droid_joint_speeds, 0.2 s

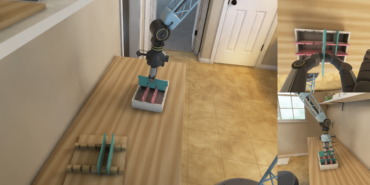R joints 62 68 36 95 110 -37 -63, 625 -431 137, 5 -8 -100, -23 -97 7, 0, tips 0 -12 175, 30 127 155, 0 10 177, -30 126 155. Torso joints 806. Base. Camera 689 547 757, 1 -80 -60, -100 -3 2

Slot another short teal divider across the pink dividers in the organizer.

[-0.01, 0.04, -0.02, -0.02, -0.03, 0.03, 0.02, 1.00, 0.000, 0.000, 0.000, 0.000, 0.000, 0.000, 0.000, 0.000, 0.000, 0.000, 0.000, 0.000, 0.000, 0.000, 0.000, 0.00]
